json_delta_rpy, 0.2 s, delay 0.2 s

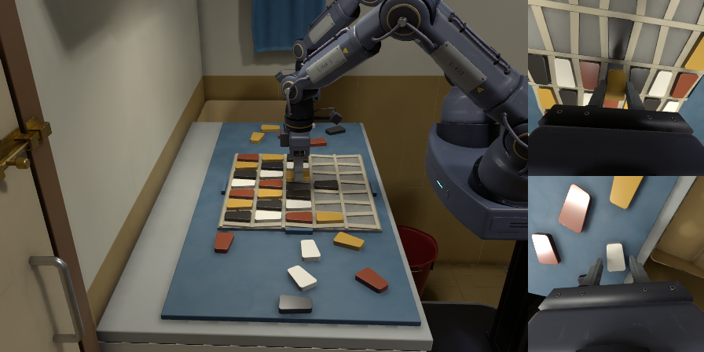R 488 -404 46, 0 0 -100, 42 -91 0, 48. L 515 9 65, 0 0 -100, -4 100 0, 35. Base. Camera 533 1101 650, 5 -88 -48, -100 -5 -2

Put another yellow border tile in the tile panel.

{"left": {"rotation": {"roll": 0.0, "pitch": -0.2, "yaw": -0.2}, "grip": 0.01}}
